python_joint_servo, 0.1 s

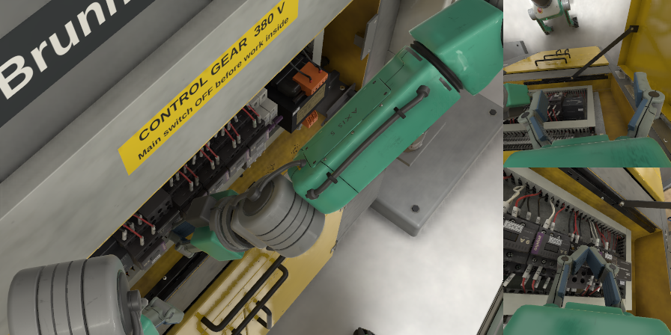R joints 144 -10 56 95 -80 -44 87, 512 114 1135, 64 17 -75, -25 97 0, 0. L joints 152 43 60 98 133 101 -133, 412 300 1278, 0 0 -100, 0 100 0, 116. Torso joints 321. Camera 226 330 1937, 29 -39 -88, -83 -55 -3
right.servo_j([2.509, -0.170, 0.978, 1.659, -1.392, -0.768, 1.519])
right.gripper.move(0.000)
left.servo_j([2.647, 0.758, 1.041, 1.715, 2.323, 1.758, -2.321])
left.gripper.move(0.116)
torso.move(0.321)

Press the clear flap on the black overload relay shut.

right.servo_j([2.491, -0.171, 0.969, 1.639, -1.396, -0.765, 1.506])
left.servo_j([2.644, 0.757, 1.040, 1.714, 2.322, 1.756, -2.323])
